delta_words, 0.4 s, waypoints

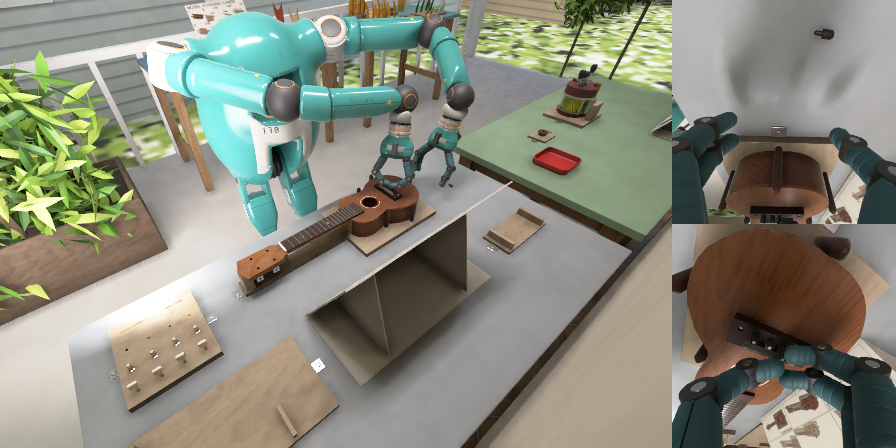R 139 558 745, -10 94 -32, 94 -1 -33, 0, tips 0 -8 129, 12 9 130, -12 3 128. L 275 588 852, -24 95 -18, 58 0 -82, 89, tips 0 54 145, 12 -53 147, -12 -53 147. Base. Camera 646, -2 68 73, 100 3 0

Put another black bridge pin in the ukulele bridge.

R away 1 tipnear 5t500501500i500497498m500502501 L right 0 close 1t500500500i500500500m500500500
